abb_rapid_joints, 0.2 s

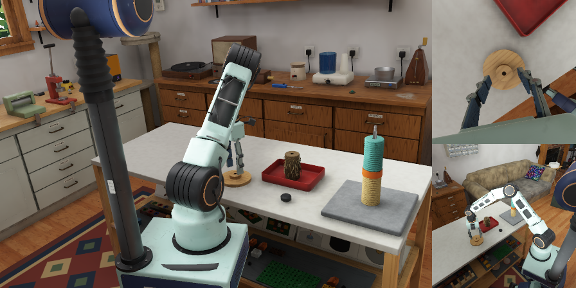R joints 20 45 37 89 -31 56 74, 579 44 62, 0 0 -100, -74 -67 0, 70. Torso joints 285. Base. Camera -746 -307 726, 88 28 -38, 26 -96 -9
MoveAbsJ [19.8,45.4,36.6,88.7,-30.7,56.5,73.9], vmax, fine, tool0;
g_MoveTo 69.8;
Set_torso [284.7];
Set_base [0.0,0.0,0.0];

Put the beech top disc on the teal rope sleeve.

MoveAbsJ [19.5,46.8,35.7,89.4,-31.2,54.2,74.2], vmax, fine, tool0;
g_MoveTo 54.8;
